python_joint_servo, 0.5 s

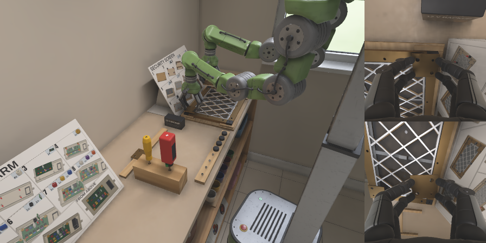R joints -9 7 71 27 48 -131 34, 573 -118 130, 0 0 -100, 92 39 0, 42, tips 18 -29 146, 18 29 146, -18 29 146, -18 -31 147. L joints -13 5 55 42 136 126 -19, 552 83 57, -1 -1 -100, 98 21 -1, 42, tips 18 28 146, 18 -30 146, -18 -30 147, -18 31 147. Torso joints 783. Base. Camera -66 928 676, 52 -64 -56, -79 -61 -3
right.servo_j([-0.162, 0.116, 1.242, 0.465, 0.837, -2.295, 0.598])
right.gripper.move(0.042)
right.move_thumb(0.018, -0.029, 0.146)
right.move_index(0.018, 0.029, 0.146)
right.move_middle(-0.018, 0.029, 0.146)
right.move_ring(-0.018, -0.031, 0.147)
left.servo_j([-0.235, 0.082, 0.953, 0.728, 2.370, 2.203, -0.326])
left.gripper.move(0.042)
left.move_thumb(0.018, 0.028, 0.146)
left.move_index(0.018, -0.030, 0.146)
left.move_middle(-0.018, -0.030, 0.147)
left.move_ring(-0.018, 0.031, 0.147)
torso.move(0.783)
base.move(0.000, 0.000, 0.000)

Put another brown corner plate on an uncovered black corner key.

right.gripper.move(0.027)
right.move_thumb(0.018, -0.015, 0.142)
right.move_index(0.018, 0.008, 0.140)
right.move_middle(-0.018, 0.007, 0.139)
right.move_ring(-0.018, -0.007, 0.139)
left.servo_j([-0.235, 0.088, 0.925, 0.734, 2.389, 2.172, -0.307])
left.gripper.move(0.027)
left.move_thumb(0.018, 0.020, 0.144)
left.move_index(0.018, -0.016, 0.142)
left.move_middle(-0.018, -0.016, 0.143)
left.move_ring(-0.018, 0.016, 0.143)
